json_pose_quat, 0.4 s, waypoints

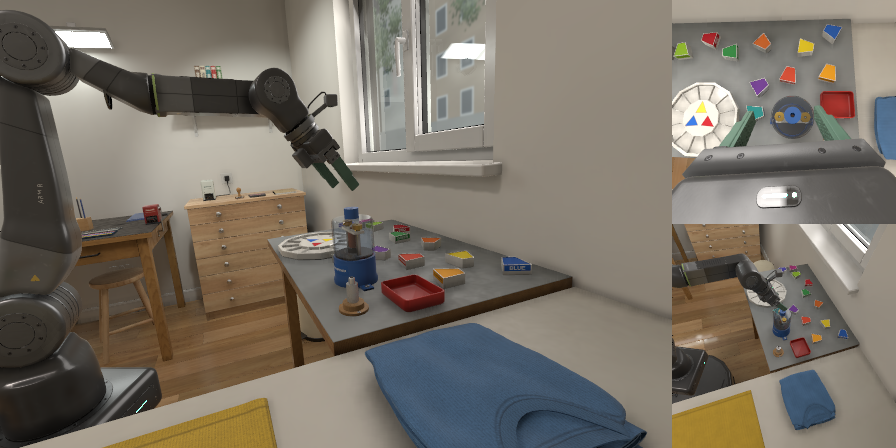R 592 245 221, 50 30 -81, 52 -86 0, 85. Camera 652 -452 280, -11 97 -21, 99 10 -8
{"arm": {"position": [0.592, 0.245, 0.221], "rotation": [0.083, -0.917, -0.254, -0.296], "gripper": 0.085}}

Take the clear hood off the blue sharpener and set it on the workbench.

{"arm": {"position": [0.607, 0.237, 0.162], "rotation": [0.080, -0.920, -0.244, -0.296], "gripper": 0.060}}
